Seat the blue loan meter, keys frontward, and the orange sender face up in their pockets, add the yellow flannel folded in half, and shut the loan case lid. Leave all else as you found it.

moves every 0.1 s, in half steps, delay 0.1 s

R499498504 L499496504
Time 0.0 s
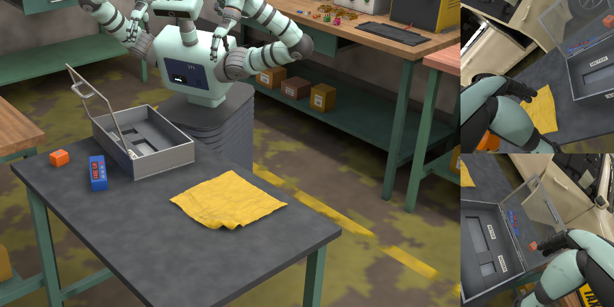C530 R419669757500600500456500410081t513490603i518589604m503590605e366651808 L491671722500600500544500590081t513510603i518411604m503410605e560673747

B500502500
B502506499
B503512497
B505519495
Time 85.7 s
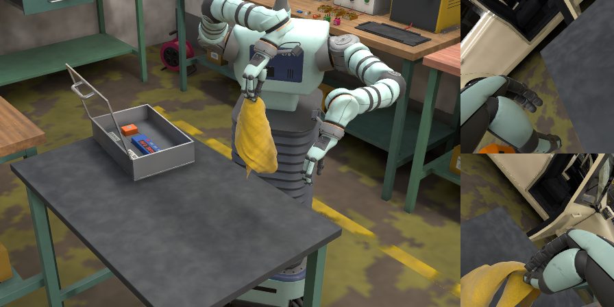C530 R517665621500600500430500428000t513533604i519544605m503544604e488626700 L557707589500600500559500581046t513490605i518431605m503431606e619673663

hold
hold
hold
hold
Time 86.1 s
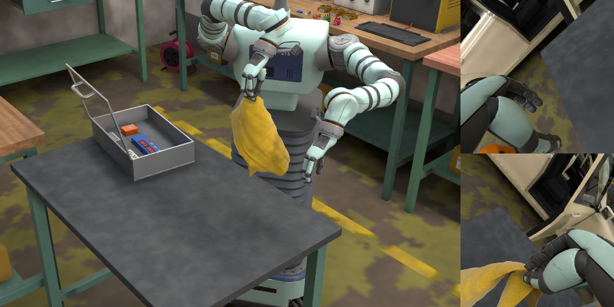C530 R517664622500600500430500428000t513533604i519544605m503544604e488626700 L557707589500600500559500581046t513490605i518431605m503431606e619673663

hold
hold
hold
hold
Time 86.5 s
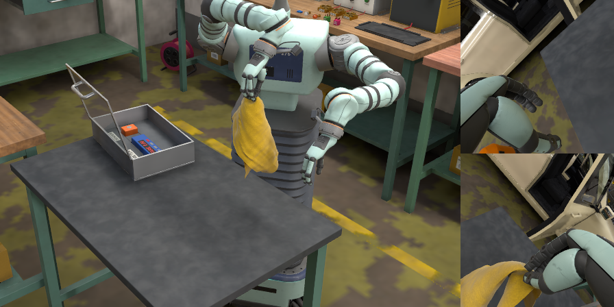C530 R517664622500600500430500428000t513533604i519544605m503544604e488626700 L557707589500600500559500580046t513490605i518431605m503431606e619673663

hold
hold
hold
hold
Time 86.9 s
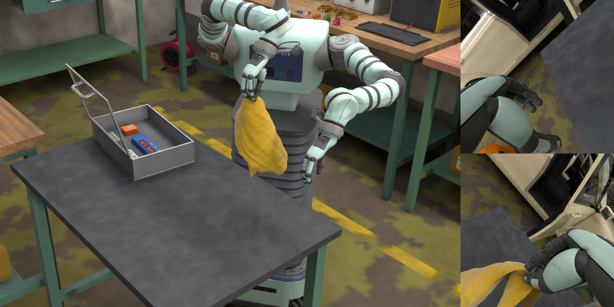C530 R517665622500600500430500428000t513533604i519544605m503544604e488626700 L557707589500600500559500581046t513490605i518431605m503431606e619673663

hold
hold
hold
hold
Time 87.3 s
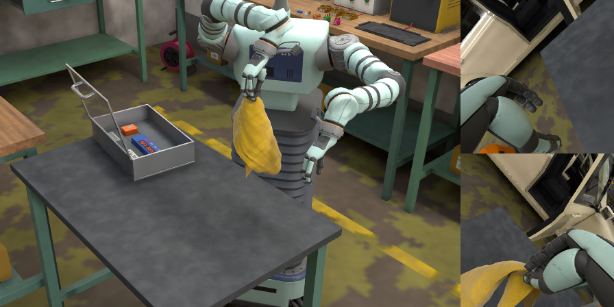C530 R517664622500600500430500428000t513533604i519544605m503544604e488626700 L557707589500600500559500581046t513490605i518431605m503431606e619673663

hold
hold
hold
hold
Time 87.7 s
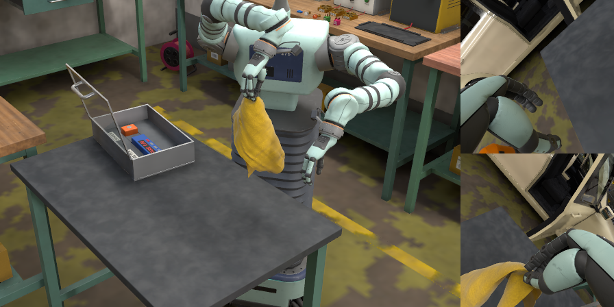C530 R517664622500600500430500428000t513533604i519544605m503544604e488626700 L557707589500600500559500581046t513490605i518431605m503431606e619673663

hold
hold
hold
hold
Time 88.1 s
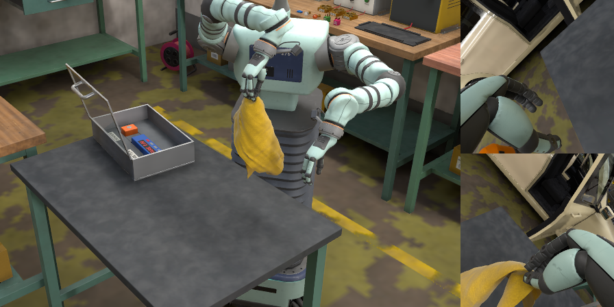C530 R517664622500600500430500428000t513533604i519544605m503544604e488626700 L557707589500600500559500581046t513490605i518431605m503431606e619673663

hold
hold
hold
hold
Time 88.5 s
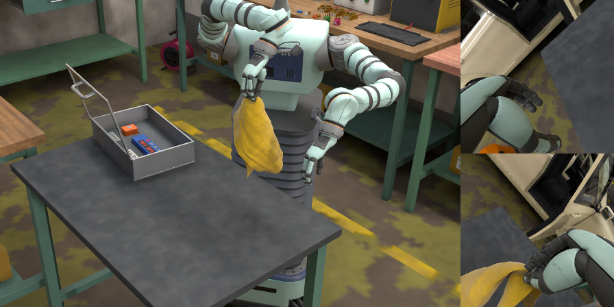C530 R517664622500600500430500428000t513533604i519544605m503544604e488626700 L557707589500600500559500581046t513490605i518431605m503431606e619673663

hold
hold
hold
hold
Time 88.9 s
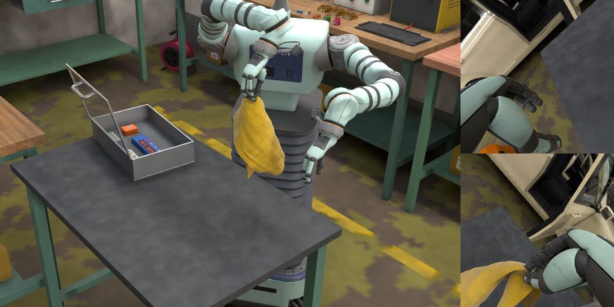C530 R517664622500600500430500428000t513533604i519544605m503544604e488626700 L557707589500600500559500581046t513490605i518431605m503431606e619673663

hold
hold
hold
hold
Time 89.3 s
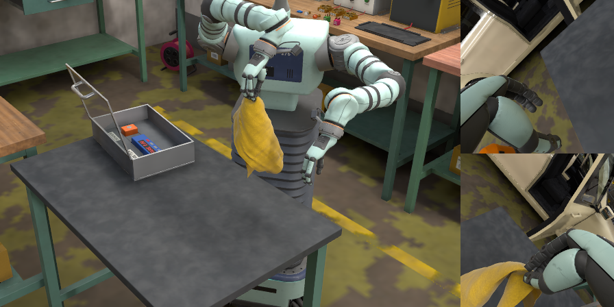C530 R517664622500600500430500428000t513533604i519544605m503544604e488626700 L557707589500600500559500581046t513490605i518431605m503431606e619673663

hold
hold
hold
hold
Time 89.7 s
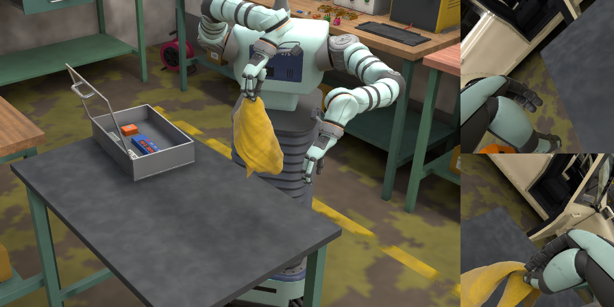C530 R517664622500600500430500428000t513533604i519544605m503544604e488626700 L557707589500600500559500581046t513490605i518431605m503431606e619673663

hold
hold
hold
hold
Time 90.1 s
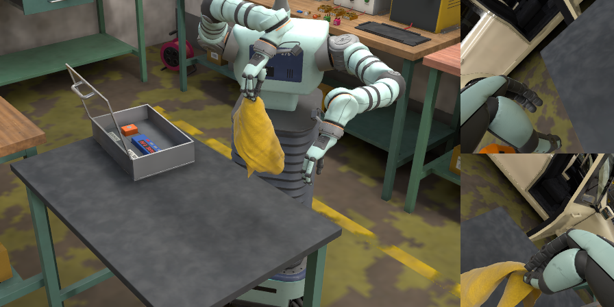C530 R517664622500600500430500428000t513533604i519544605m503544604e488626700 L557707589500600500559500581046t513490605i518431605m503431606e619673663

hold
hold
R495506502
R492518499
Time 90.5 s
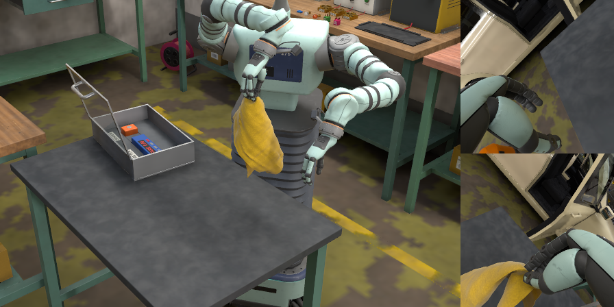C530 R517665622500600500430500428000t513533604i519544605m503544604e488626700 L557707589500600500559500581046t513490605i518431605m503431606e619673663

R488532493
R485546490
R481562488
R478568485
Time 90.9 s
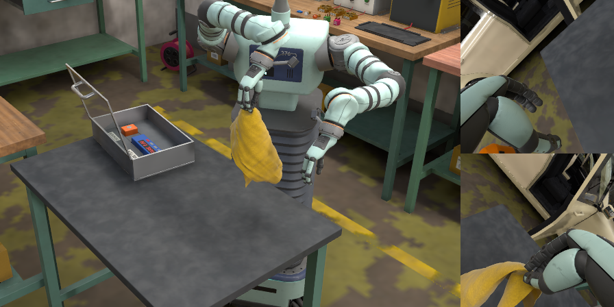C530 R514676619500600500430500428000t513533604i519544605m503544604e484631696 L557707589500600500559500581046t513490605i518431605m503431606e619673663

R477570488
R475568497
R474564511
R473560524497498501500
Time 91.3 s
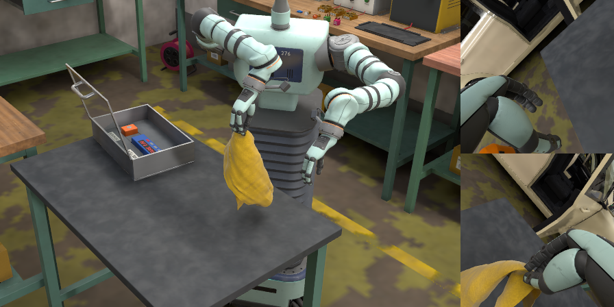C530 R509692617500600500430500428000t513533604i519544605m503544604e478637693 L557707589500600500559500581046t513490605i518431605m503431606e619673663

R472558538
R470554548499498502500
R469554550499498502500 L498498506
R469554550499498502500 L494500510
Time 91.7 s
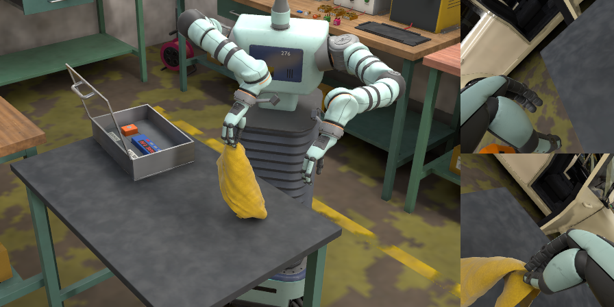C530 R502705626499600498431498427000t513533604i519544605m503544604e468638695 L557707590500600500559500580046t513490605i518431605m503431606e620673663

R471552551499496502500 L485506520
R470552553e460520503 L476514533
R468552552499498502500 L466522547
R469552550499498502500 L455528557
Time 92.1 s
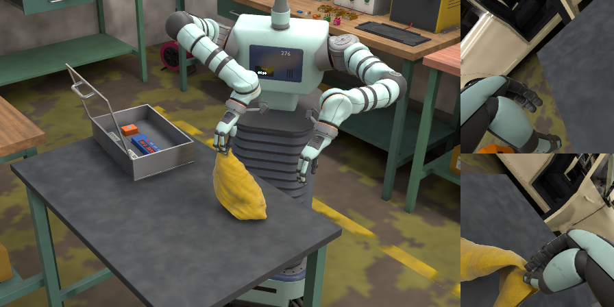C530 R497716636498600497433496426000t513533604i519544605m503544604e461640696 L553710595500600500559500581046t513490605i518431605m503431606e621673664

R471552551497498501500 L451530562
R471550551497498501500 L452534567
R471548551499496504500 L452534567499500502500
R472544549499496504500 L450534566
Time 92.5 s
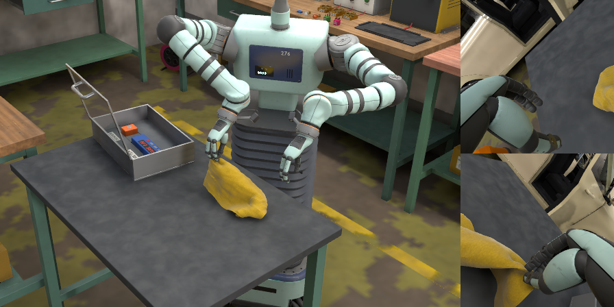C530 R489730648496600495435493424000t513533604i519544605m503544604e453644697 L541719610500600499559501581046t513490605i518431605m503431606e621677664

R472544549499496504500 L449534568
R472544549497496503500 L449534568
R472540549 L450532566
R474536548499496502500 L452534567
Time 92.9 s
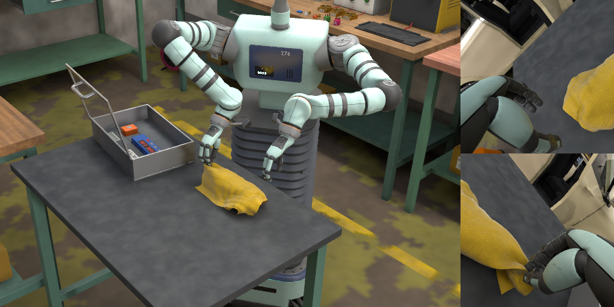C530 R484739657494600493437491423000t513533604i519544605m503544604e450647698 L532726623500600499559501581046t513490605i518431605m503431606e618680663

R474530548499496502500 L452532565
R475524546499496502500 L456530560499500502500
R476520542500496500500e502492501 L465522549
R481516537500496500500e538466492 L475516535
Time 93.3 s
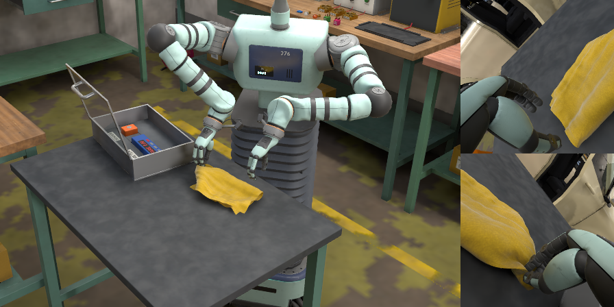C530 R478746667494599492440490421000t513533604i519544605m503544604e446650699 L521734636499600498559502581046t513490605i518431605m503431606e611686662

R487508527e555464486 L487508521
R491504518e546470488 L496502509
R494500510e528484494
R496496505e512490498
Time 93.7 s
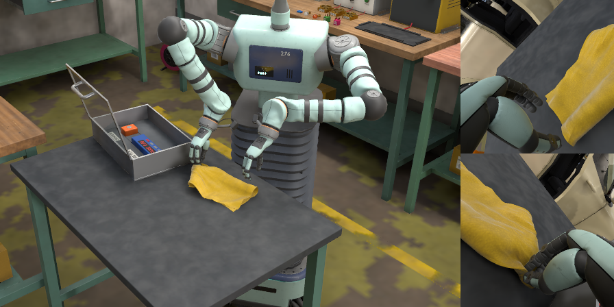C530 R475748672494599491441489420000t513533604i519544605m503543604e455644696 L519736640499600498559502581046t513490605i518431605m503431606e608688662

Re505498498
hold
hold
L501498503
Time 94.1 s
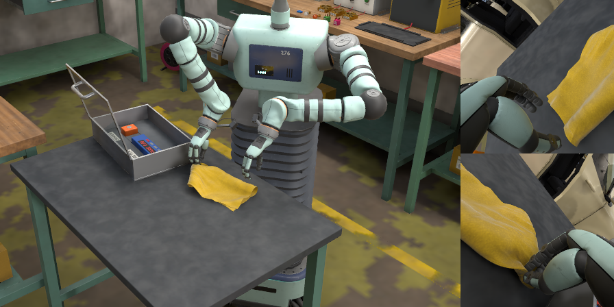C530 R474748673494599492441490420000t513533604i519544605m503543604e457642696 L519736640499600499559502581046t513490605i518431605m503431606e608688662

hold
hold
R502498501
R504496500
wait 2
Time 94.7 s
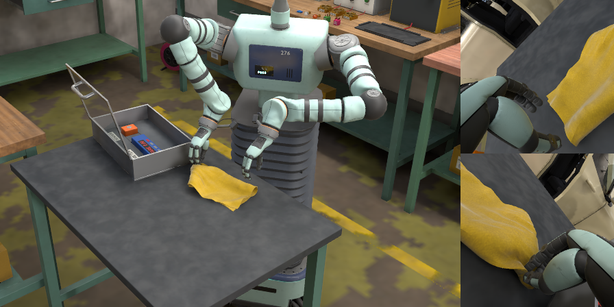C530 R475748672494599492441489420000t513533604i519544605m503543604e457642696 L519736640499600499559502581046t513490605i518431605m503431606e608688662

hold
hold
L500508506t500498500i500501500m500501500
L499520513500502500500t500493499i500504499m500502499
L499536519t500498500i500501500m500501500
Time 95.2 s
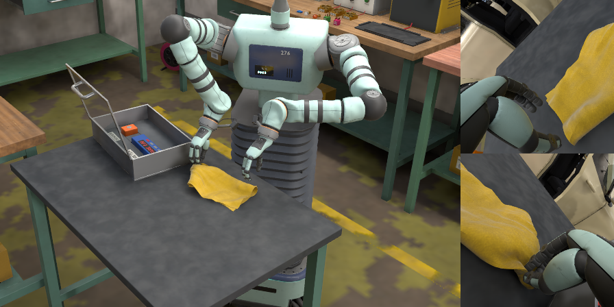C530 R475748672494599492441489420000t513533604i519544605m503543604e457642696 L518737640499600498559502581045t513489605i518432605m503432606e608688662

L499552523500504500500t500495500i500503500m500503500
L499556523t500501500i500501500m500502500
L498554521498502499500i500501500
L500542515
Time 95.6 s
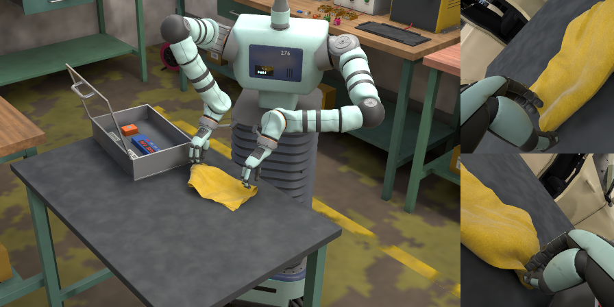C530 R475748672494599492441490420000t513533604i519544605m503543604e457642696 L518749645499600499561502579038t513485604i518435605m503434605e608696664

L501526509500502500500
L500512506
L501506503
hold
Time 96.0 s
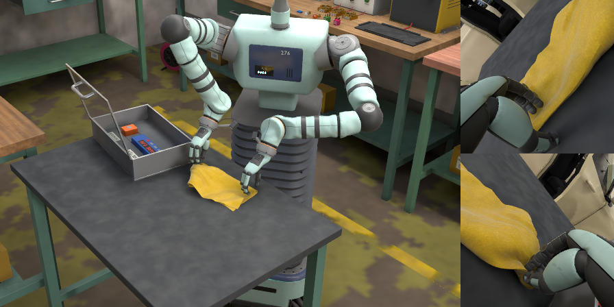C530 R475748672494599492441489420000t513533604i519544605m503543604e457642696 L518755646499600498562502578040t513487604i518435605m503434605e607700666

hold
L498500499t500495500i500505500m500505500
L495500496t500490500i500510500m500510500
L495500496t500493499i500504499m500501500
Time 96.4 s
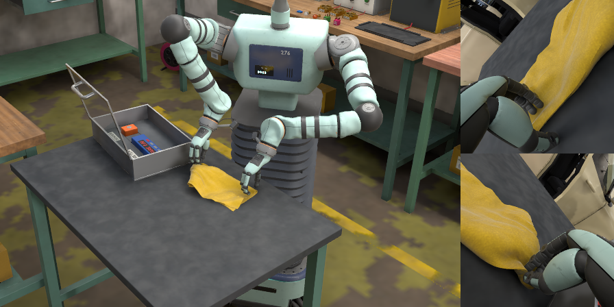C530 R475748672494599492441489420000t513533604i519544605m503543604e457642696 L518755645499600498562502578036t513485604i518437605m503437605e607700666

L495500496t501485497i500509498m500504499
L497500497t502477493i500515496m501507498
L495498496t500503501i500499501m500500501
L495498496t499507503i500498502m500502502e491492494
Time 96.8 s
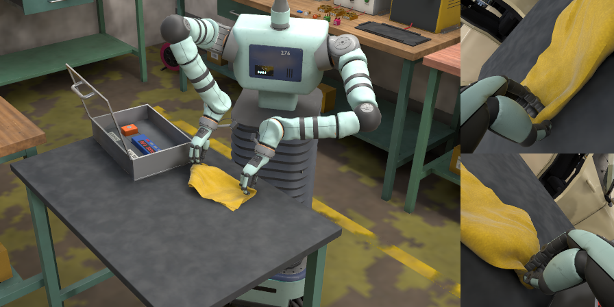C530 R475748672494599492441489420000t513533604i519544605m503543604e457642696 L516755644499600498562502578010t514469602i518447604m504444603e605700666

L495498496t500501501i500500501m500499501e491492494
L497498497t501486496i500508498m500503500e494498498
Lt502481494i500510497m500504499
Lt500491497i500505498m500502499
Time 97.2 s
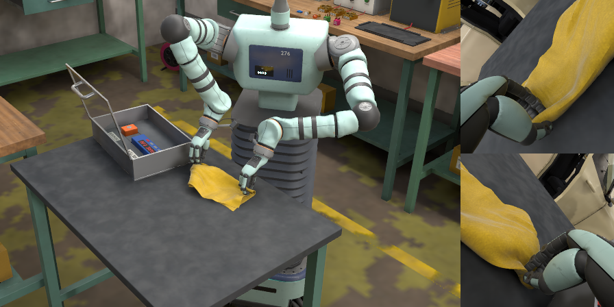C530 R475748672494599492441489420000t513533604i519544605m503543604e457642696 L516755643499600498562502578008t514469602i518449604m503446604e605699665

Lt500498500i500501500m500501500
Lt500502501i500499501m500499501
Lt500503501i500499501
Lt500497499i500502500m500502500
L502498501t500495499
L502496501i500503499
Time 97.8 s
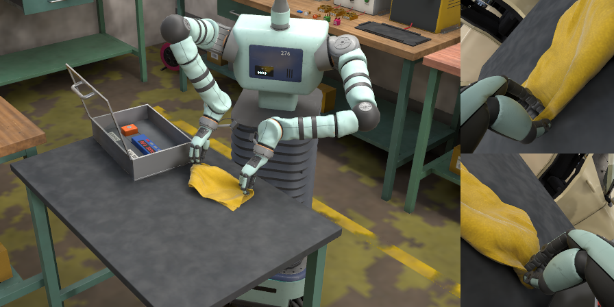C530 R475748672494599492441489420000t513533604i519544605m503543604e457642696 L516754643499600498562502578005t513467602i518452604m503447604e605699665

L501496503t500495499m500502500
L501496503t500495498
Li500503499m500502500
L499492502
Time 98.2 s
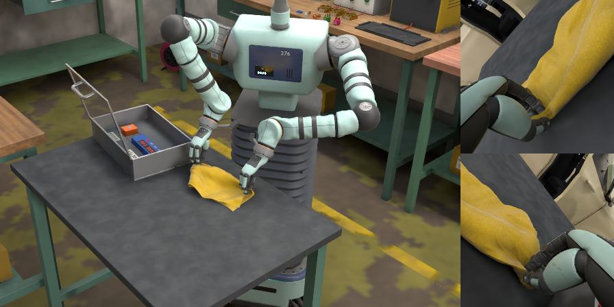C530 R475748672494599492441489420000t513533604i519544605m503543604e457642696 L516754643499600498562502578002t513465602i518452604m503449604e605699665

L499486502
L499480502t500495499
L499474504
L499474504
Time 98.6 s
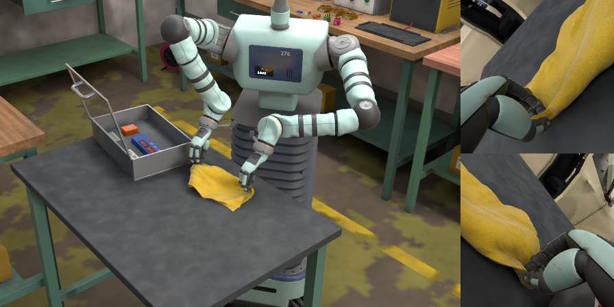C530 R475748672494599492441490420000t513533604i519544605m503543604e457642696 L515751643499600498562502578001t513465602i518452604m503450604e605698664

L499478504i499504499m500502499
L499486504t500495498i499505499
hold
Lm500502500
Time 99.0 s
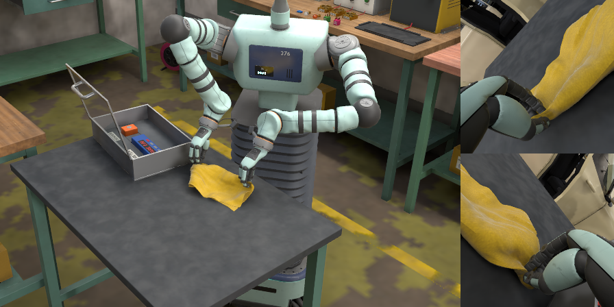C530 R475748672494599492441489420000t513533604i519544605m503543604e457642696 L515748643499600498562502578001t513465603i517452604m503450604e604695664

L502496501t501494498
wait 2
Li500505498
hold
R505496504 L505494504
R509492506 L510490506497498501500
